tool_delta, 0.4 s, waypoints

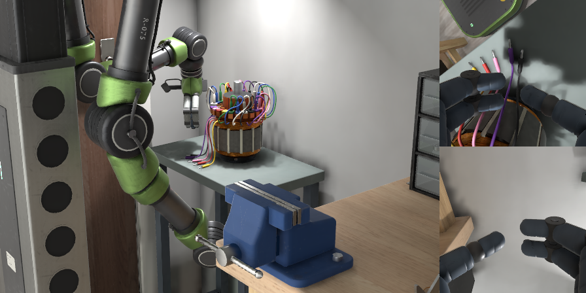R 192 674 1459, 77 0 64, -64 -1 77, 14, tips 0 -16 130, 12 15 131, -12 15 131. L -79 592 1929, 1 94 -34, 4 33 94, 14, tips 0 16 130, 12 -15 130, -12 -15 130. Base. Camera 672, 0 32 95, 100 1 0

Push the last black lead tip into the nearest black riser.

R500500500500500500500t500500500i500500500m500500500 L501501506502501501500t500499500i500501500m500500500 B500500500
